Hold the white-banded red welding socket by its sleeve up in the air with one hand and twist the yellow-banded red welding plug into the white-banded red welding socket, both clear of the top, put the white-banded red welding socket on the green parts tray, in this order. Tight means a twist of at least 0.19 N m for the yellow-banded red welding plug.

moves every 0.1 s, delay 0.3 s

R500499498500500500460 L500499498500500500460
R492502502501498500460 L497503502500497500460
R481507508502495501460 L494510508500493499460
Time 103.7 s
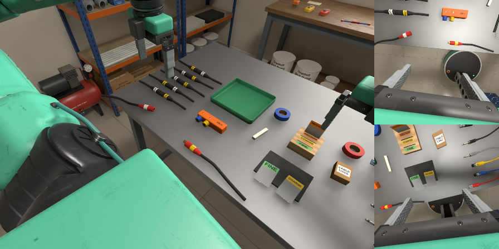C547 R582588315500600500565500424110e625544233 L474575368500600500565500424110e385535343

R466513516503490502461 L490518515500487498460
R455517522504484503500 L487524520499481498477
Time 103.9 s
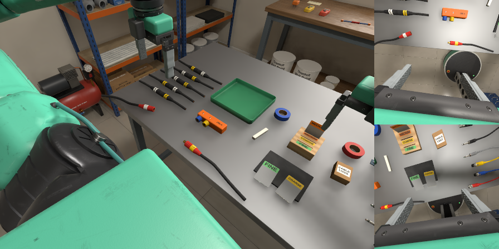C547 R581588315500600500565500424096e625544233 L474575368500600500565500424098e386535343

R447520526506480504500 L486528524498475498500
R445522527507477505500e477518532 L485530525498471497500
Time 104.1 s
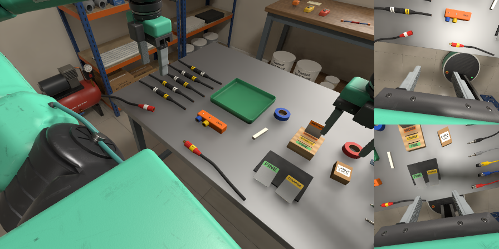C547 R576591318499600502569502428057e623545236 L472578371501600500570499429059e384534342

R443523528509474504500e475519531 L485532526498466497500
R442523528510472504500e473520530 L485532525497464497500
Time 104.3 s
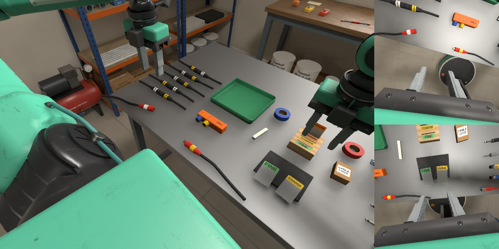C547 R566595324496600505578506438046e620548242 L470584376503600498581497441046e383532339

R442524529512470503500 L485533525496462497500e503499504
R443525529513469503500 L485534526495460497500
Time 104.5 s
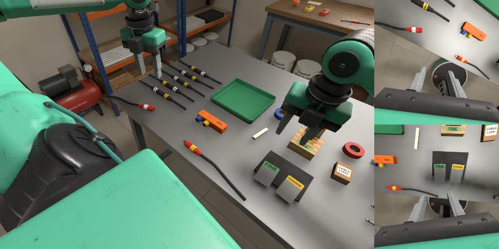C547 R554600330491599509587512453046e615552249 L467591382506600497592494461046e383530338

R443526528515468502500 L486535525494459497500
R444528527516468501500 L486536524493458497500
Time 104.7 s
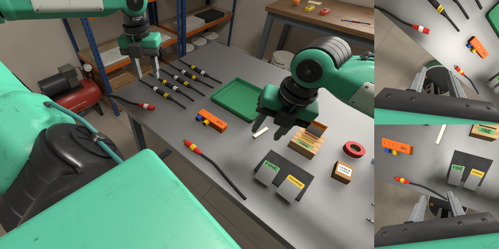C547 R541604336486598513595517474046e609555255 L464597387509600496599491488046e383529337

R446528527518467500500 L486537524492456498500
R448530526520466499500 L487539523491455498500
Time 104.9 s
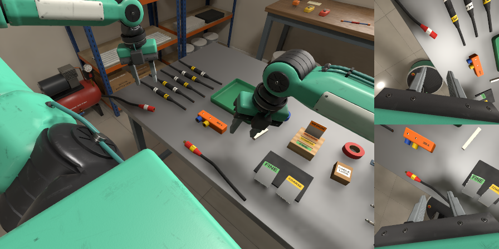C547 R529611343481596519598520498046e603561261 L460606393512599495598489519046e384530338

R455531523519469498500 L489539519491458499500
R463531518518473497500e475522510 L491538515491463499500
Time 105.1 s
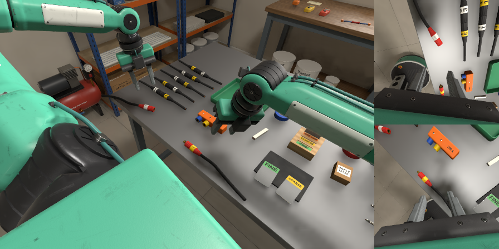C547 R517617349475594525595519524046e596567266 L457614399516598493586489550046e384531340

R475528511514481498500 L494531510494473499500
R486523506509488499500 L496525505497484499500
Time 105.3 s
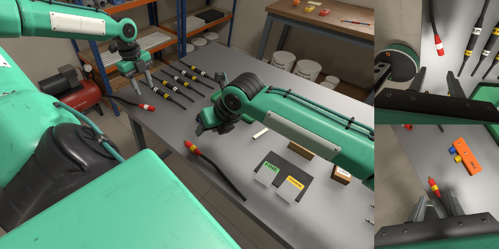C547 R506624354469590531586513549046e590573269 L455623404520598492565493576046e386534343

R495514502505495499500 L498515500499493500500
R499506499 L500505499
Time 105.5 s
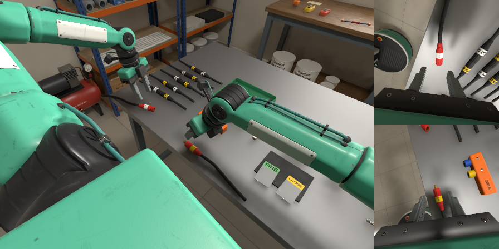C548 R499631358465587535576505565046e584578271 L453631407523597491544498590046e388537345

hold
hold
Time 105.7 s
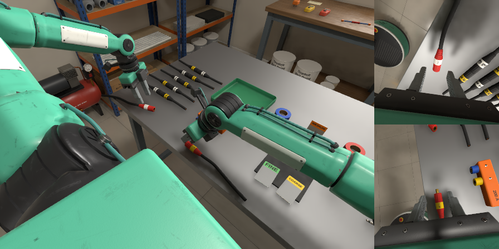C548 R497635359463585537571501570046e582581272 L453636408524597491535500594046e389540347

hold
hold
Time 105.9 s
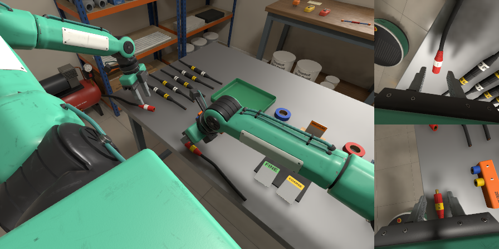C547 R497636359463585538571500570046e582582272 L453637408524597491534500594046e389540348

L500498498
R501498498 L500497497
hold
R500498498
hold
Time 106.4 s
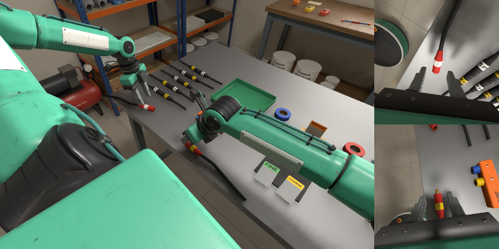C547 R497636359463585538571500570046e582582272 L453637408524597491534500594046e389540348

hold
R500507498 L500507499
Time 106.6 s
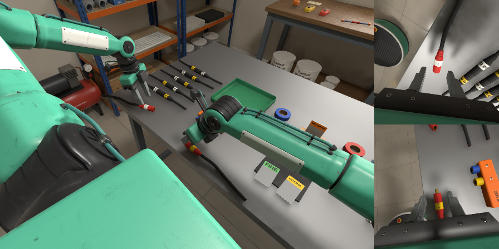C547 R497636359463585538571500570046e582582272 L453636408524597491535500594046e389540347

R500516497 L499516500
R500522497 L499522500
R499524498 L499523499
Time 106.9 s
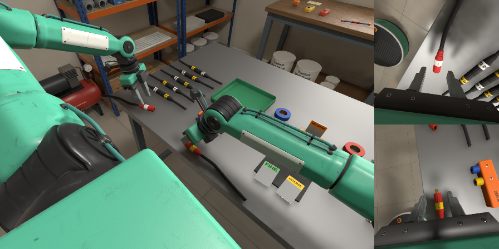C547 R497636359463585538571500570046e582582272 L453636408524597491535500594046e389540347

R500519498 L500519499
R500513498 L500513498
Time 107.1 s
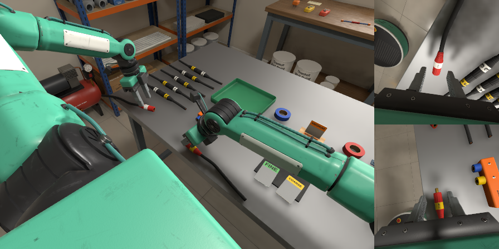C547 R497639359463585538571500570046e582584272 L453640409524597491535500594046e389542349

hold
L500500498
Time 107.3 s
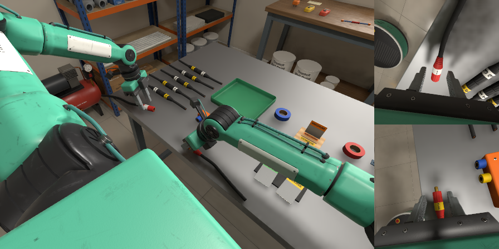C548 R497645359463585538571500570046e581587271 L452645409524597491535500594046e390544350

R499499498
R499499499500500500460 L500499499500500500460
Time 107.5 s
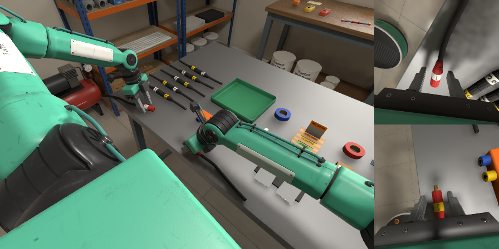C548 R497648359463585538571500570046e580589270 L453648409524597491535500594046e390546351

R500499499500500500460 L500499499500500500460
R500499499500500500460 L500499499500500500460
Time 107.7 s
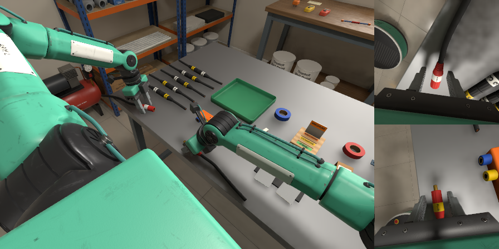C547 R497648359463585538571500570046e580589270 L452649408524597491535500594046e390546351

R500499498500500500474
R500499498
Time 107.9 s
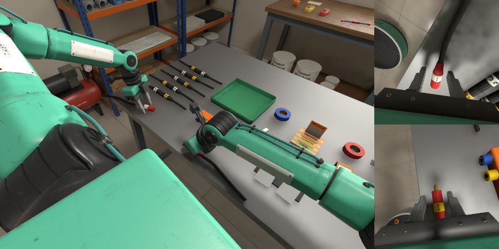C547 R497648359463585538571500570046e580590271 L452649409524597491535500594040e390546351

hold
hold
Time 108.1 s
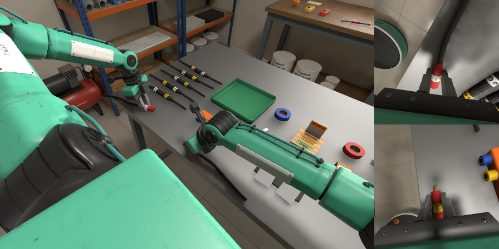C547 R497648359463585538571500570021e580590271 L452649409524597491535500594020e391546351

hold
R501486498e501492502 L501485498
R503472498e505482503 L504471498
R509458496501500499500 L512458495
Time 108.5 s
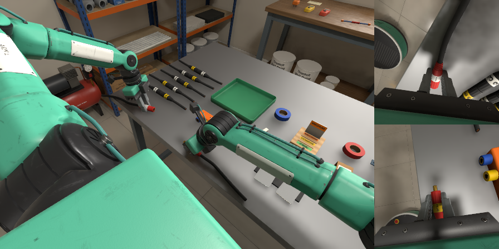C547 R497648359463585538571500570020e580590271 L453649409524597491535500594020e391546351

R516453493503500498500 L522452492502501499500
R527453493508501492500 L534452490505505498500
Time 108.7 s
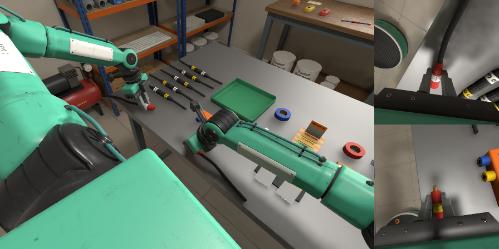C548 R497645358463585538571500570020e581588270 L453645408524597491534500594020e390545350

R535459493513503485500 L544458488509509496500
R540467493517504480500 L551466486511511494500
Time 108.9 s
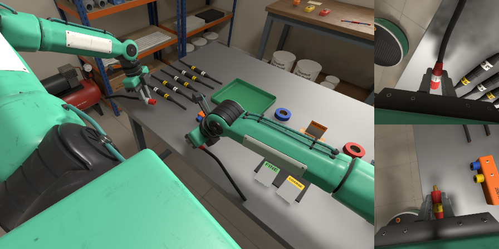C548 R500635358464585539571498570020e584583271 L456636407524597491535500594020e389542349

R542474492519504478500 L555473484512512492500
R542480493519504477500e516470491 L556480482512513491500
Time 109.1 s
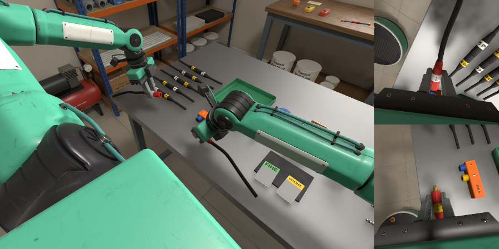C547 R506626357471584545572488569020e589577269 L464627406526596495539495592020e388539347

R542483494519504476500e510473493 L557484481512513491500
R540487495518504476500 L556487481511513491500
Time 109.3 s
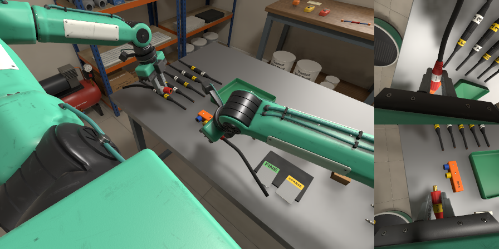C547 R515620355485581557570468563020e594568267 L475620403530595501546485587020e388539347

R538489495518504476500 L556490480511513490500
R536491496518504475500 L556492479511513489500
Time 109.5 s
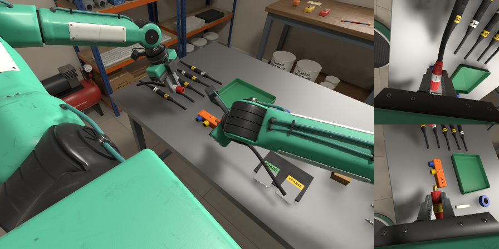C547 R524616354500573569565448555020e598562265 L487616399536593506553474581020e389543349

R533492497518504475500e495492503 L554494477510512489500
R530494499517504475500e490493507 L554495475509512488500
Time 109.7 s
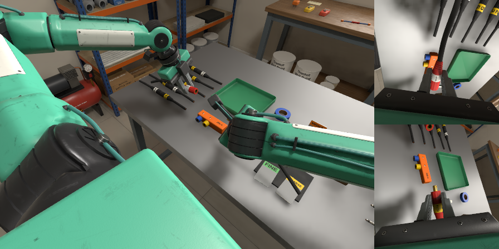C547 R532613353514562578556430545020e600557263 L500614395543590509559464573020e391548352

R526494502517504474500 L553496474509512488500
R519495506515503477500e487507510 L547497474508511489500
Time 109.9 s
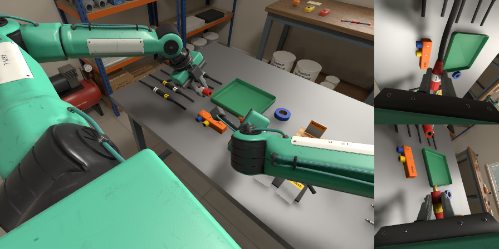C547 R540612353526547584543416534020e601555262 L511613391551585512562454564020e394556356

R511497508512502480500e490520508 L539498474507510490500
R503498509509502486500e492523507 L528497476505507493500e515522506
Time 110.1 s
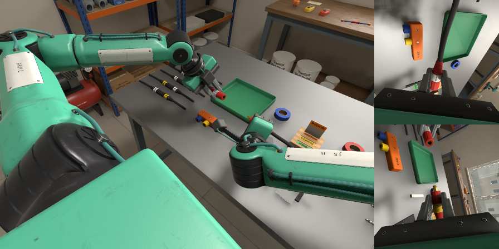C547 R546611353536530588527406521020e600554263 L523612386559580512563445555020e398564359

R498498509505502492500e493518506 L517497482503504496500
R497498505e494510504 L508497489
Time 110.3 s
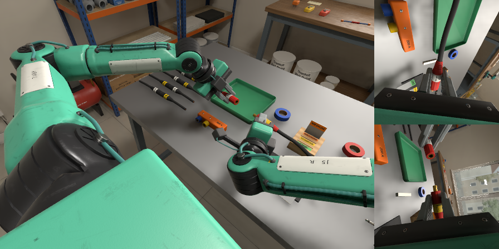C547 R550610355541514590511401511020e597554265 L533612381566574512563437546020e403572362

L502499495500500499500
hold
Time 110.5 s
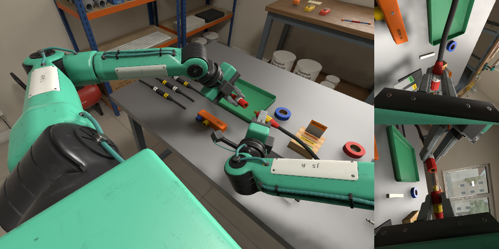C548 R550610357543505590502400505020e595559266 L538611376570571511562433542020e407578363

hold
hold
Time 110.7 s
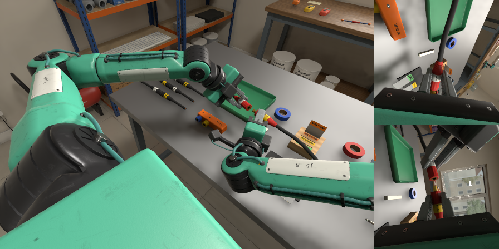C547 R549609359544504590501400504020e594561267 L539611375570570511561432541020e408579364

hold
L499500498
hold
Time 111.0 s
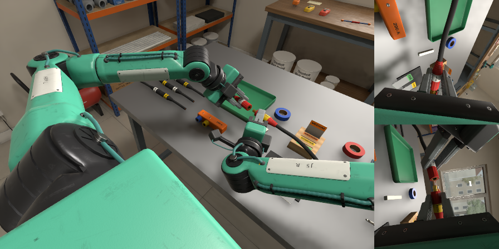C547 R550609359544504590501400504020e594561267 L539611375571570511561432541020e408579364

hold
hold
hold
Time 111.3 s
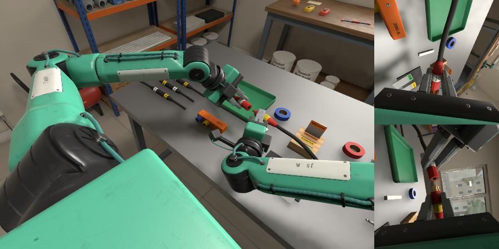C547 R550609359544504590501400504020e594561267 L539611375571570511561432541020e408579364

R499498498497506497500e495511503 L503499499
R499498498494511494500e491519505 L505500499
R498498497493512494500e490522505 L505501499
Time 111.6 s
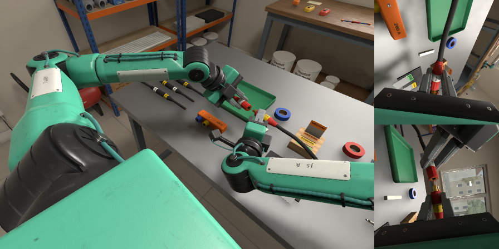C547 R550609359544504590501400504020e594561267 L539612375570570511561432541020e408579364

R498498497494511496500e491520504 L504501499
R499499497497506498500
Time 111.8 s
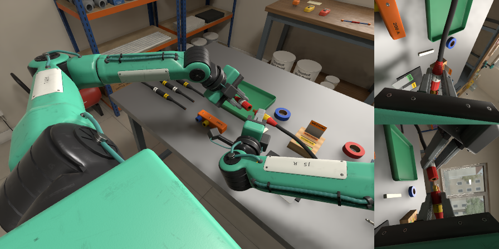C547 R549609359549506587498400507020e594563268 L540612375571570511561432541020e408580364

R500498498499502499500
hold
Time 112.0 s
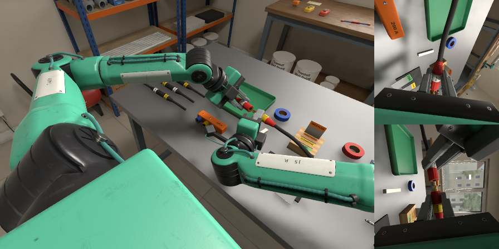C547 R549610358556508582495401513020e592568269 L541613375570570511561432541020e410581364

hold
hold
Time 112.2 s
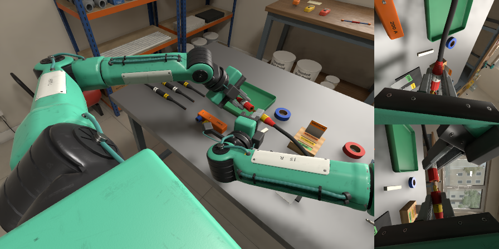C548 R549609358559509580495401515020e590570269 L542612375570570511561432541020e410582364

R500499499
hold
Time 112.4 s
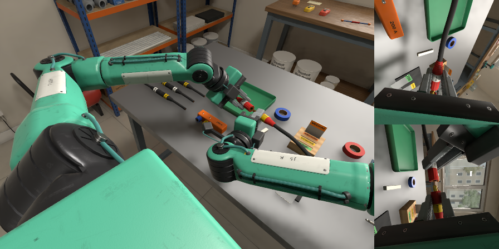C547 R549609358560509580495401515020e590570270 L542612375571570511561432541020e410582364

hold
R499499500
R498499502500501500500
R497499503500502500500
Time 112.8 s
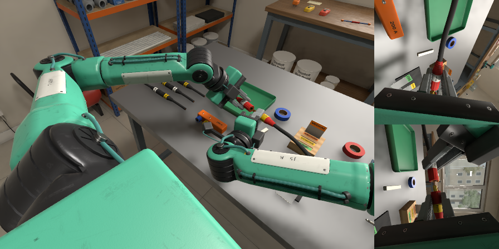C547 R549609358560509580495401515020e590570269 L542612375571570511561432541020e410582364

R497500503
R498500503
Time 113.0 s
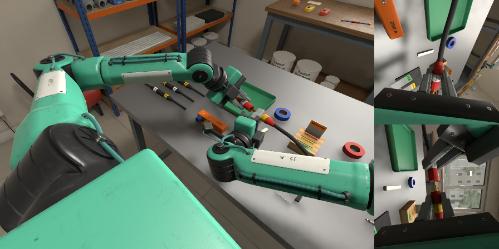C547 R549609358560509580495401515020e590570270 L541612375570570511561432541020e410582364

R498500503
R497499504
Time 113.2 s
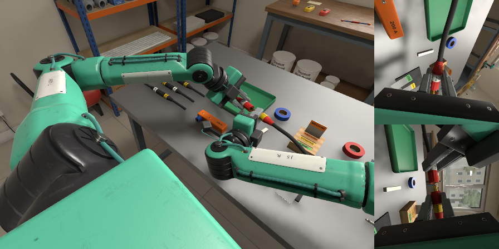C547 R548609359561509579495401515020e588571270 L541612375570570511561432541020e410582364

R497499504
R497500504
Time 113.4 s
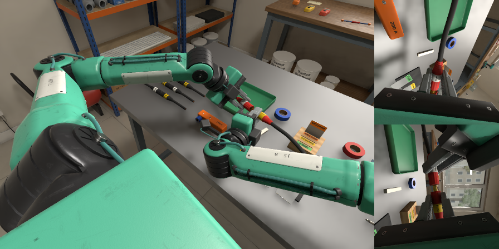C547 R548610360561509579495401515020e588571271 L542612375571570511561432541020e410582364

R497500503e496508501
R498499503e497511500
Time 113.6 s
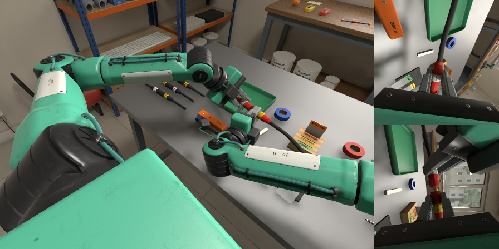C547 R548610362561509579495401515020e587571271 L542612375570570511561432541020e410582364

R498499503e498507500
Re496502502
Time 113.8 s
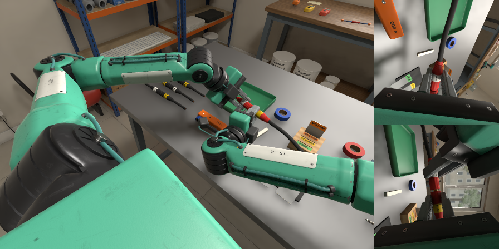C547 R547610363561509579495401515020e586572272 L542612375571570511561432541020e410582364

R500498498500500500500 L500498498
R500498498 L500498498
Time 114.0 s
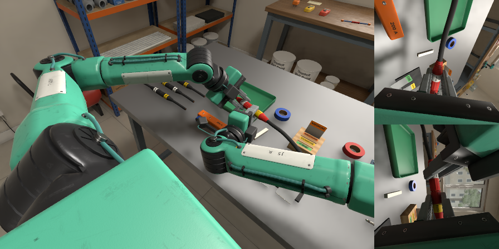C547 R547610364561509579495401515020e586574271 L541613375570570511561432541020e410582364

hold
hold
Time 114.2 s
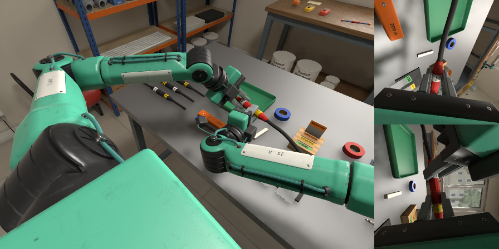C547 R546610364561509579495401515020e585575272 L541613376570570511561432541020e410582364

hold
hold
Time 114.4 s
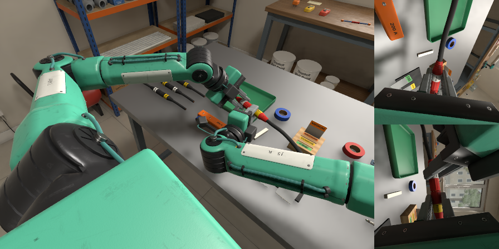C547 R547610364561509579495401515020e585574272 L541613376570570511561432541020e410582364

R500499498497501507500
R500499499494502512500 L500499498500500500510
R500499499496501509500 L500499498500500500504
hold
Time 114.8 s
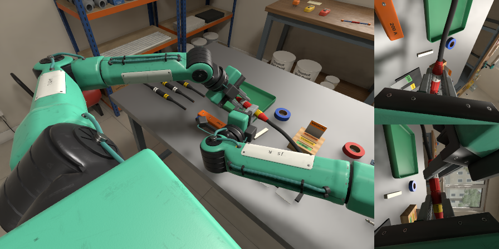C547 R547610364561509579495401515020e585574272 L541613376570570511561432541020e410582364

L500499498497504498500
L500499497494507496500
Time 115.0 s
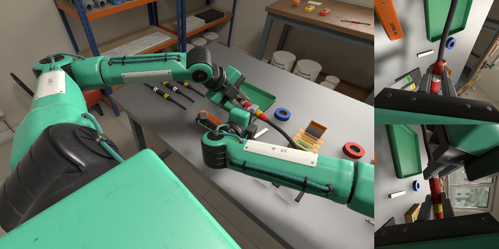C547 R547610364561518577505402520020e587575271 L541613376571570511561432541029e410582364

L500498497492509495500
L500498497492509495500
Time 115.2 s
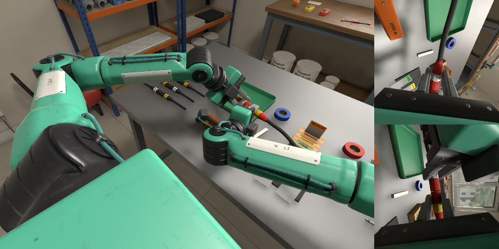C547 R547610364561521577507402521020e587576271 L541613375571570511561432541024e410582364

L500498498495505496500
hold
